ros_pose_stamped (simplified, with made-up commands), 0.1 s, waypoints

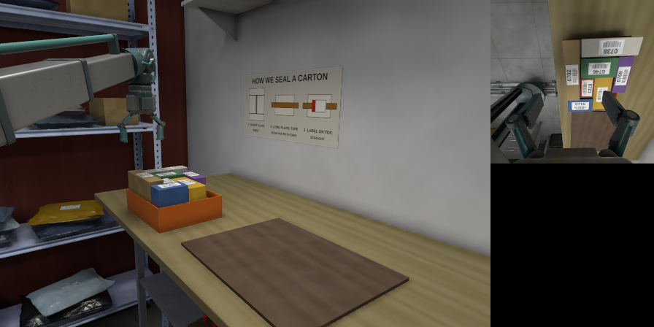R 631 596 1082, 0 0 -100, 100 1 0, 96. Base. Camera 283 -345 1203, 60 77 -19, 79 -61 1
pose: {position: {x: 0.6311, y: 0.5960, z: 1.0821}, orientation: {x: -0.703, y: -0.711, z: 0.001, w: 0.001}}
gripper: {position: 0.0960}
base: {forward: 0.0000, left: 0.0000, turn_left: 0.000}

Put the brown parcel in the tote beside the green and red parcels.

finished: true
